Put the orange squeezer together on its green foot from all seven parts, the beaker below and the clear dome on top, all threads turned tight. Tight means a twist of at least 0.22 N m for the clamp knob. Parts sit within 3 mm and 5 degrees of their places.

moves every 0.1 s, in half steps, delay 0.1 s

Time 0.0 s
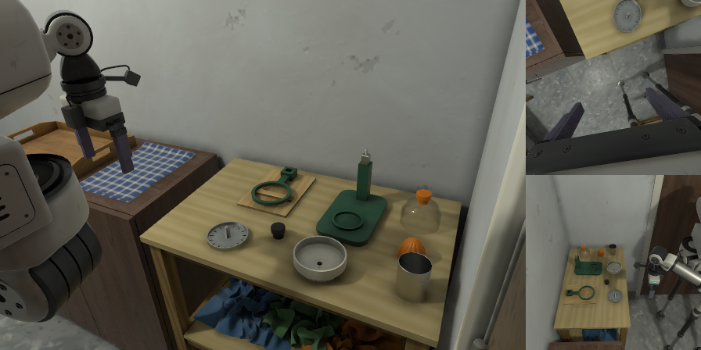C530 R420582408500600499581500442110e347547361

hold
B505500500
B518500500
B535500501
B547500501
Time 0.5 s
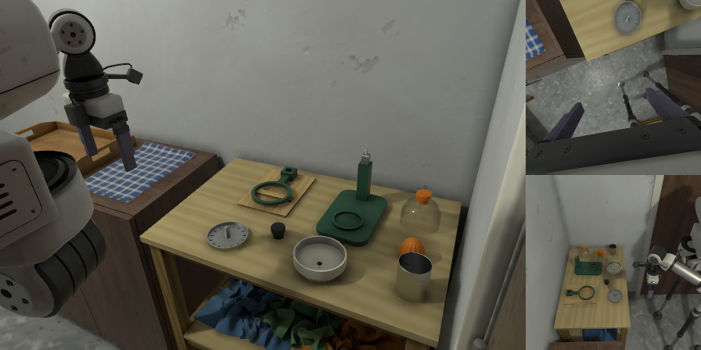C530 R423581412500600499581500442110e350547366

B548500501
B540500500
B523500500
hold
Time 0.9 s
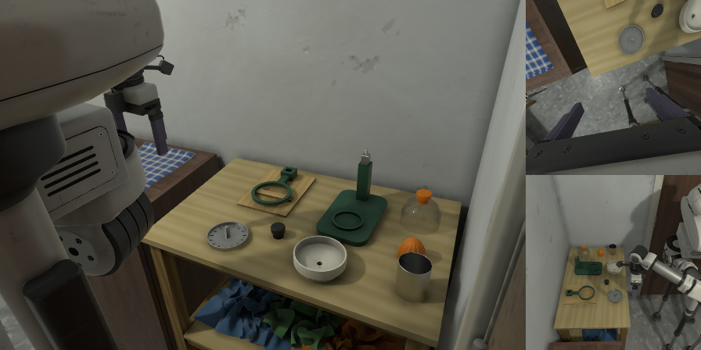C530 R433582427499600499581500442110e360547379

hold
hold
hold
hold
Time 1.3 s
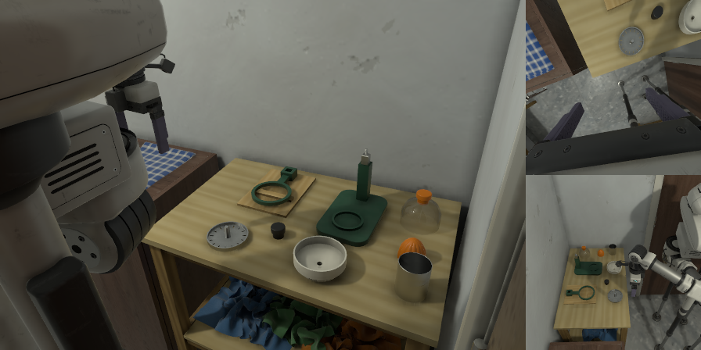C530 R432582426500600499581500442110e359547379

hold
R502500499500500500470
R511504496500498500500
R526510492500496500500
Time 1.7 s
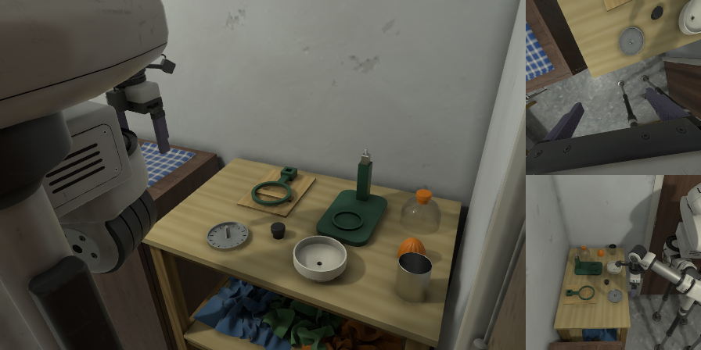C530 R433582426500600499582500442110e360547379

R548516484500492500500
R571524475500490500500
R597532467500486500500e537460552
R610538462500484500500e553454569
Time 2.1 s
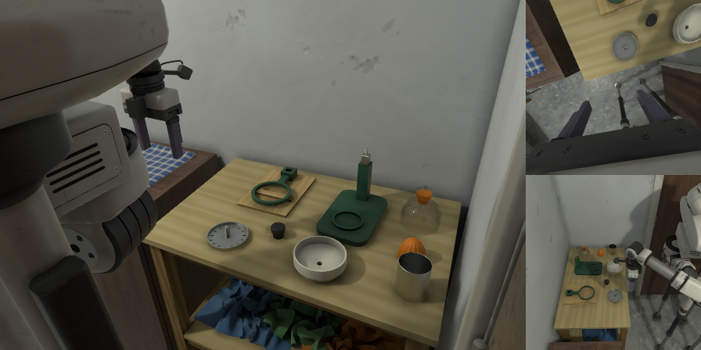C530 R446586421499600499586500448080e365542387

R618540460499482498500e565478594
R619540459501482497500e577504615
R620540461501482497500e591510618
R619540459499482498500e607516618
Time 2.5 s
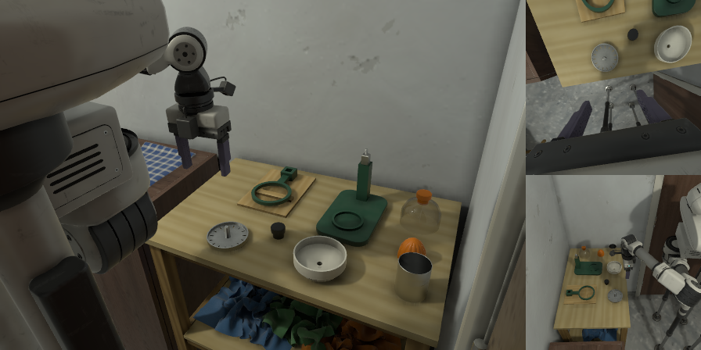C530 R467593414499600500591501458080e375539402

R619540459499480498500e621518610
R619540459499480498500e632524602
R619540459501482497500e638508580
R619540459499482498500e642500562
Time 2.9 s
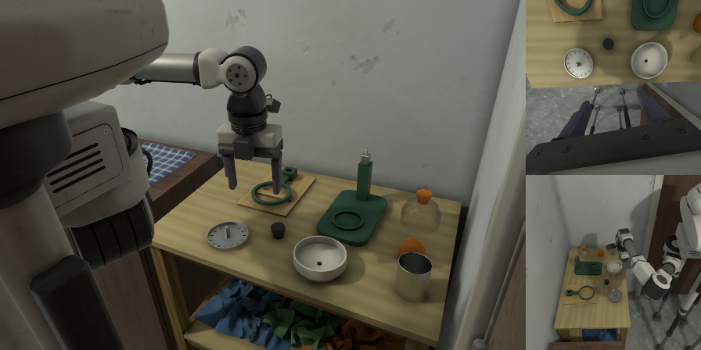C530 R490601406499600499595501470080e399542424

R618540460499482498500e647520554
R618540460499482498500e648526542
R620540461501482497500e648520525
R620538461502482499500
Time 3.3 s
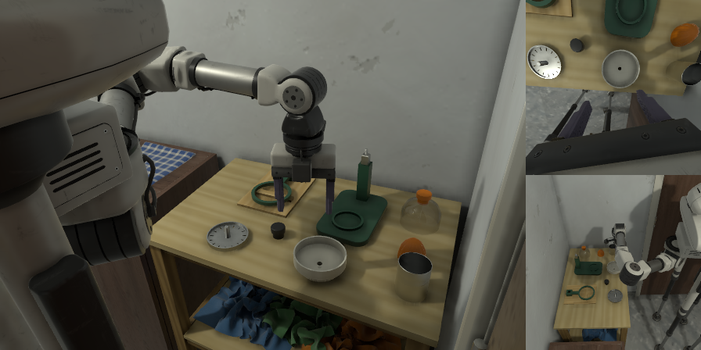C530 R514610398499600499598501482080e428544435

R619538462502482499500
R619540462499480498500
R619540462499480498500
R618538460499482498500
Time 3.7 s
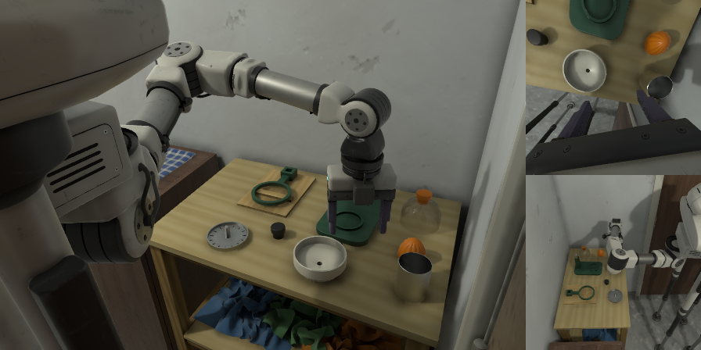C530 R537618390499600500600501495080e457546436

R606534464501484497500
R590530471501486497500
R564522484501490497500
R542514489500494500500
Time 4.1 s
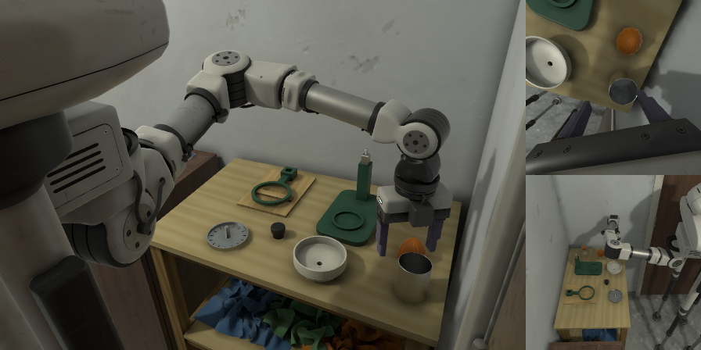C530 R558625383500600500600500506080e482552429

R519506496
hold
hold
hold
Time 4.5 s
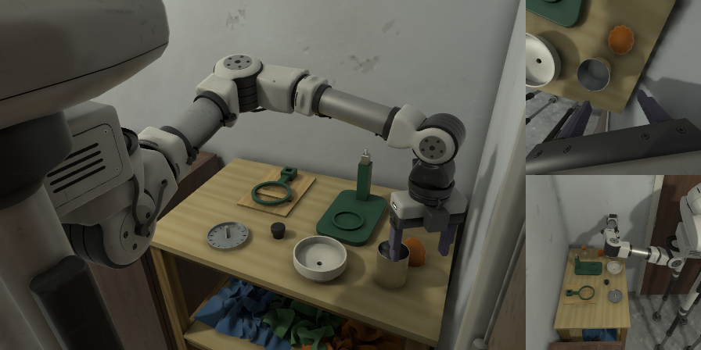C530 R561626383499600500600501508080e484552428

hold
R496502509
R486502520
R472506539
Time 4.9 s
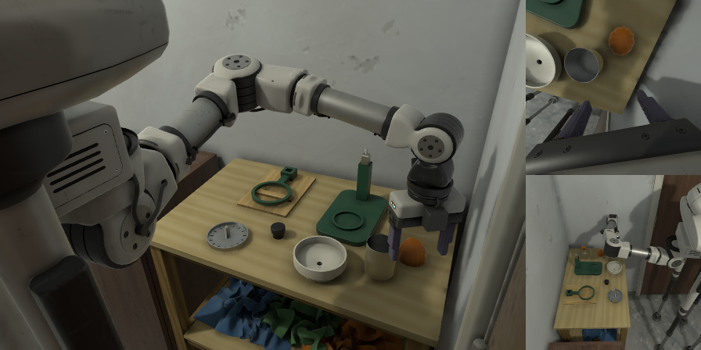C530 R559626384499600500600501507080e482552429

R464510553
R462518554
R469526543501500497500
R483540523
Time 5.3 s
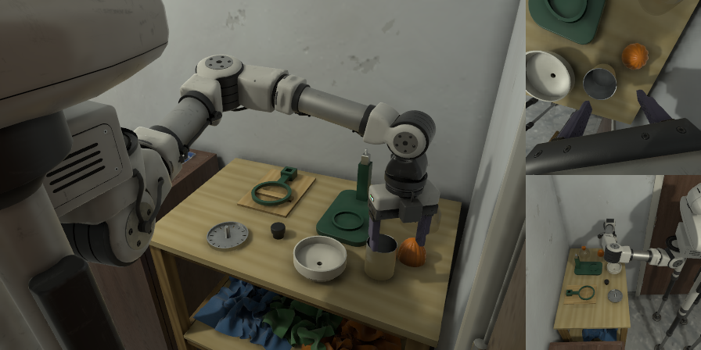C530 R553628393500600500600500508080e475553432

R493552508500500500500
R500548500
R501534502
R500516500
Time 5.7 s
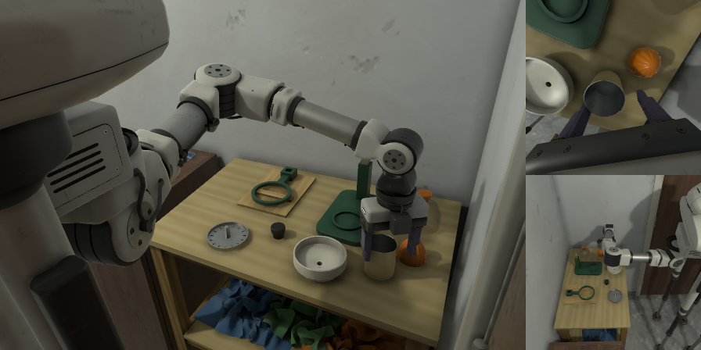C530 R552638395500600500600500507080e473558434

R500506500
hold
R500500500500500500469
R500500500
R500502500
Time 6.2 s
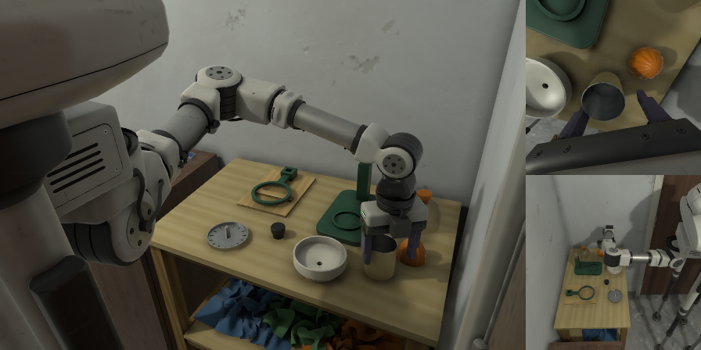C530 R552639395500600500600500507080e473558434

hold
hold
hold
hold
R500500500500500500492
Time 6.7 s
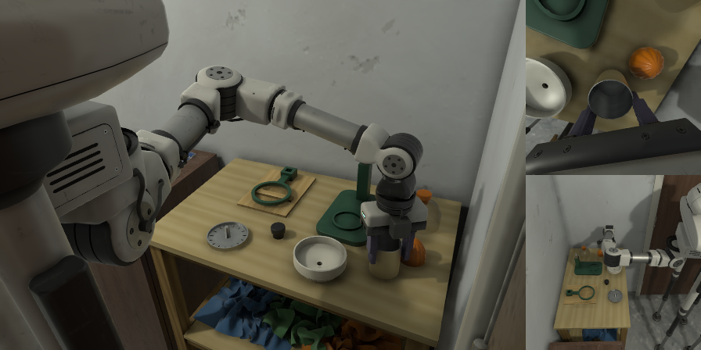C530 R552639395500600500600500508057e473558434

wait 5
R500500500500500500515
hold
hold
hold
hold
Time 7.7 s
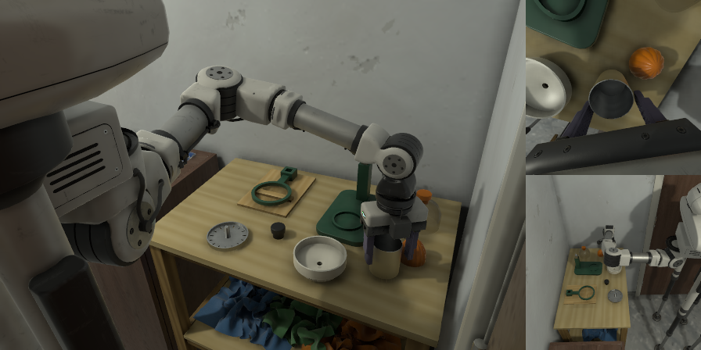C530 R552639395500600500600500508072e473558434

hold
R500500504
R500500512
R499498519
R499498522
R498500517
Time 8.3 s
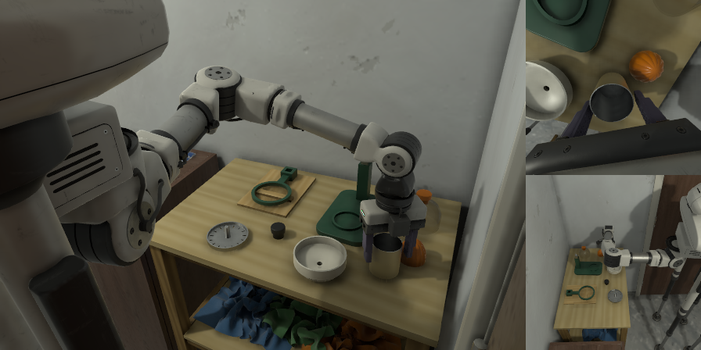C530 R552639397500600500600500508072e472558435

R499500510
hold
hold
R500500500500500500477
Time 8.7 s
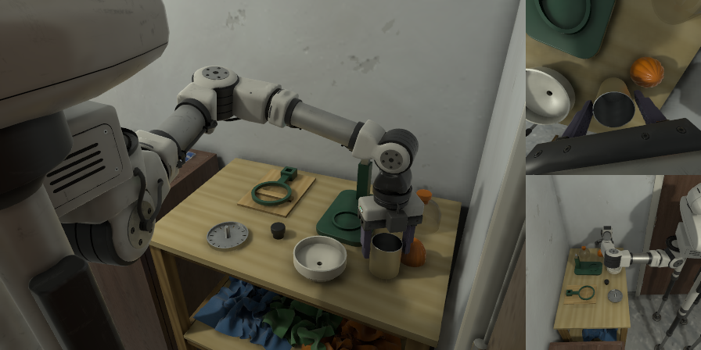C530 R552638399500600500600500507072e471558435

hold
R500502500
hold
hold
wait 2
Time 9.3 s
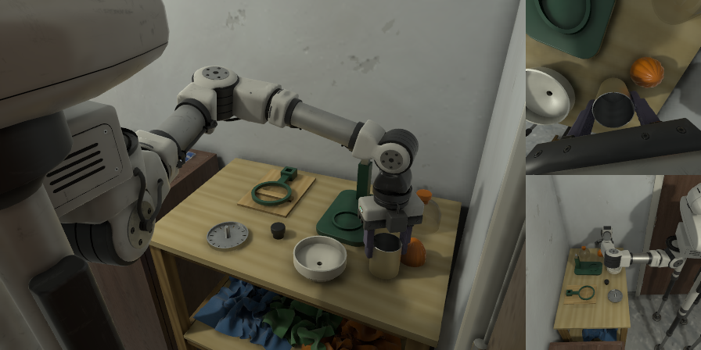C530 R552639399500600500600500507060e471559435

hold
R500488500
R499474503
R496450514
R489436534500504500500
R479436568502510499500
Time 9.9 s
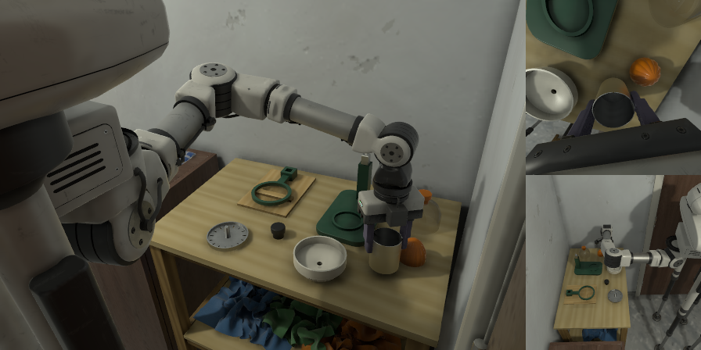C530 R551634400500600500600500508060e470556435

R471450598502514499500
R465466615500514500500
R465480619500516500500
R468496608501514502500
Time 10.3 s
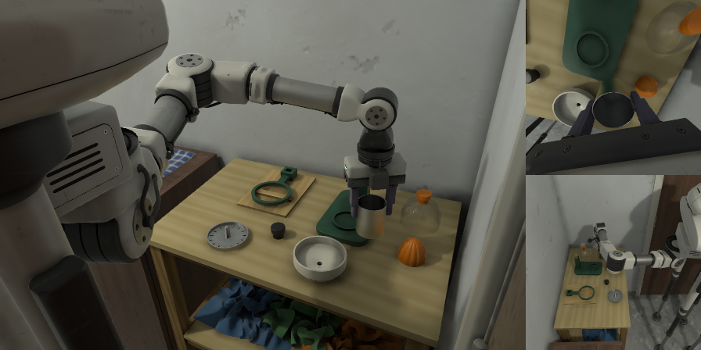C530 R545623420501600500600499498060e455552438

R473510589501512502500
R484520556500508500500
R491524528502504499500
R498516508
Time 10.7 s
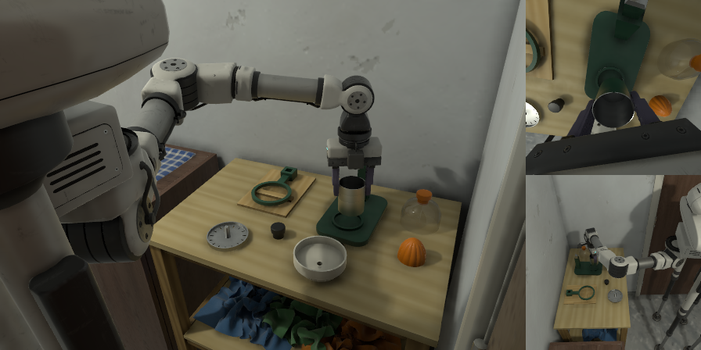C530 R541625435500600499600500491060e451555439

R499506503
hold
hold
R498508501
R498520501
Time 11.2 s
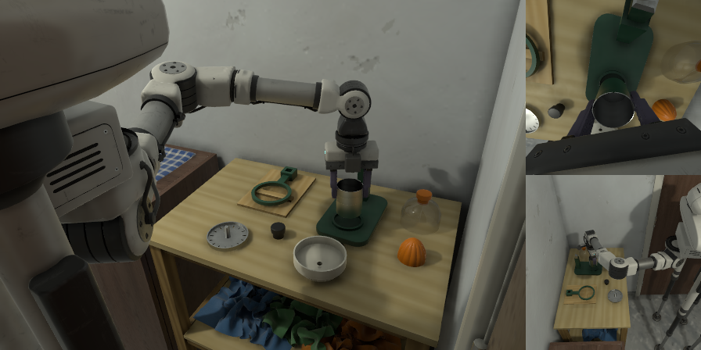C530 R540627436500600500600500490060e450556439

R498532504497500499500
R498538504
R498534504
R500522500
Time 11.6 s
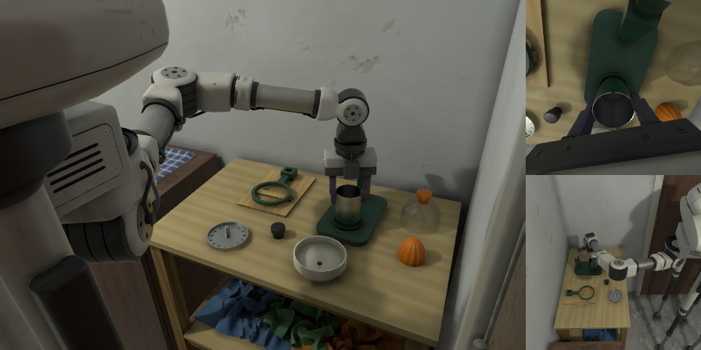C530 R540632437501600499600499490060e450559439

hold
hold
R500502500500500500512
R500500500
hold
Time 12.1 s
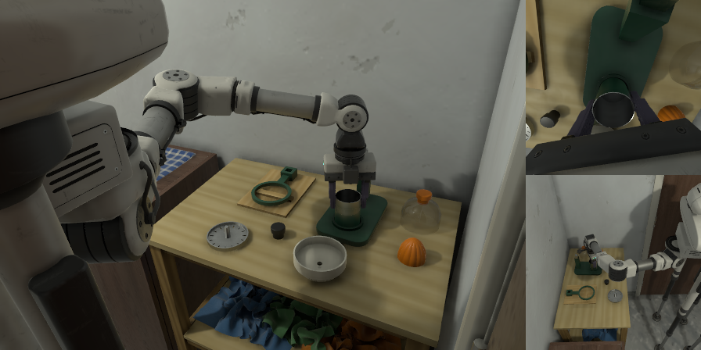C530 R540635437500600500600500490060e450560440

hold
hold
hold
hold
hold
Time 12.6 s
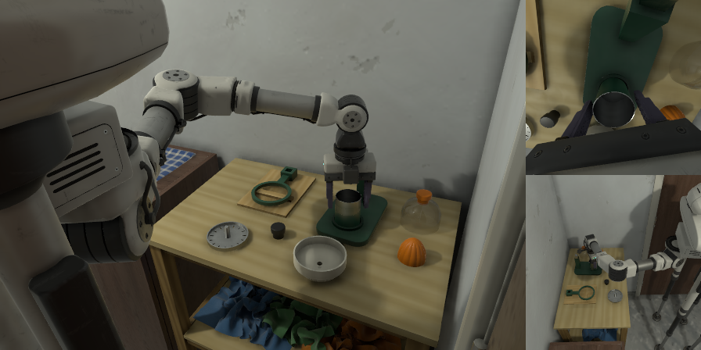C530 R540635437500600500600499490072e450560440

R500488500
R500474500
R500450500
R498436504
R488440523500504500500
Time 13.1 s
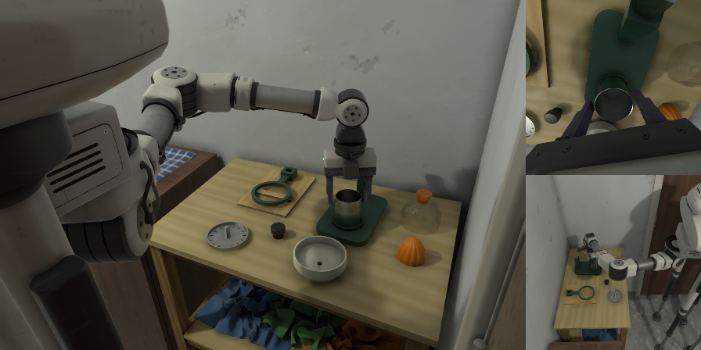C530 R540628437501600500600499490072e449556439

R475458544500508500486
R460482574500514500500
R448502594500518500500
R442520607500522500500
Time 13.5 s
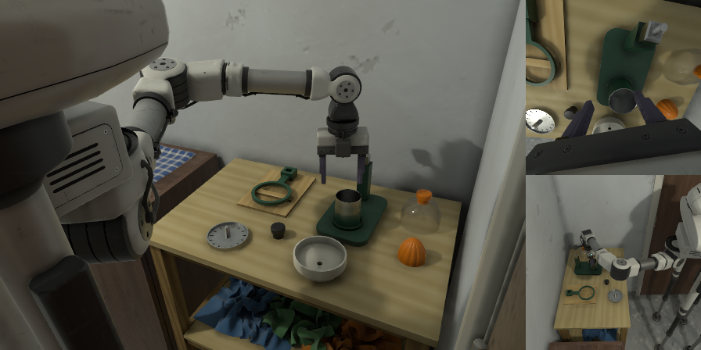C530 R535621445501600500599499485072e445554439

R440530608501522502500
R440534608503522501500
R440536608503520501500
R440538608502520499500
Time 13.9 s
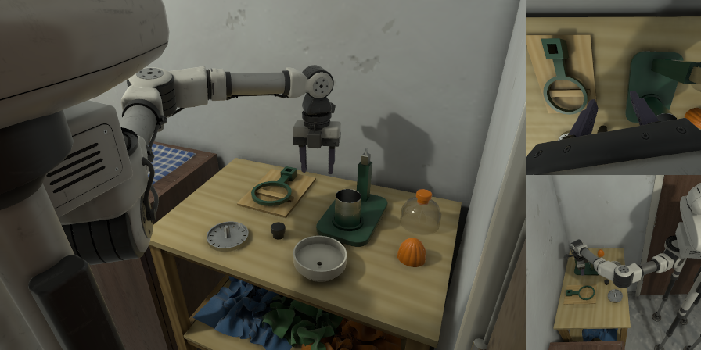C530 R522627469500600500595499469058e436560440

R442538605500520500500
R448532594501518502500
R455526579503516501500
R470518556503512501500
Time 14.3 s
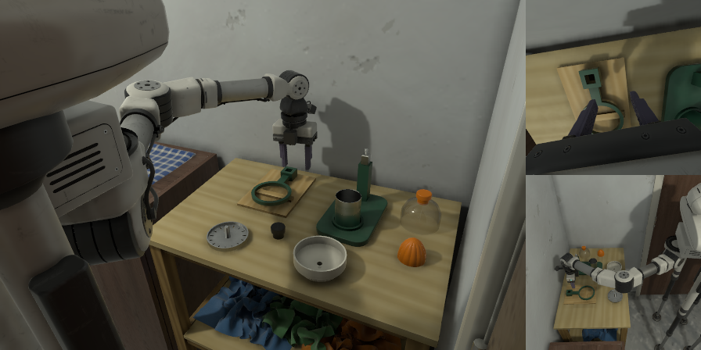C530 R511634489500600499590500457058e435566440

R480512537502508499500
R493506516
hold
R500500500501500502500
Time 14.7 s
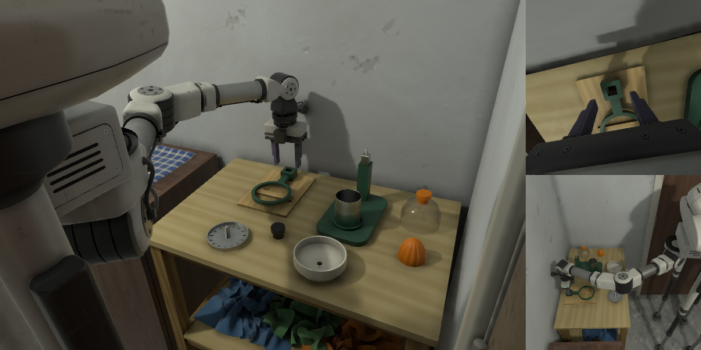C530 R507636495501600500588499452058e435567441

hold
hold
R501508502
R501520502
